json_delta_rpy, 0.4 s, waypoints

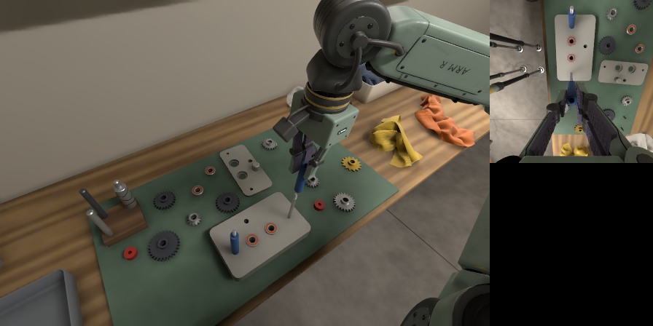R 549 -35 1075, 0 -1 -100, 100 -1 0, 15. Base. Camera 369 227 1421, 54 -37 -75, -55 -83 1

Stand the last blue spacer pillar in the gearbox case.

{"arm": {"position": {"x": -0.4, "y": 2.2, "z": -8.6}, "rotation": {"roll": 0.4, "pitch": 0.2, "yaw": 0.2}, "grip": 0.05}, "base": {"forward": -0.2, "left": -0.2, "turn_left": 0.0}}
